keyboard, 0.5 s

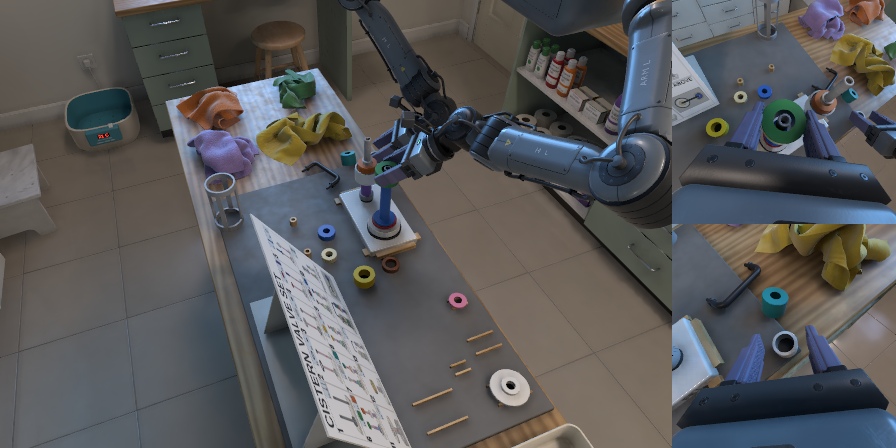R 93 868 1086, -72 68 13, 17 0 98, 57. L 92 707 816, -69 68 25, 34 0 94, 53. Base. Camera 1697, -2 73 68, 100 2 0

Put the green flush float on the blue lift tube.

R> a5 f13 w1 L> f59 x9
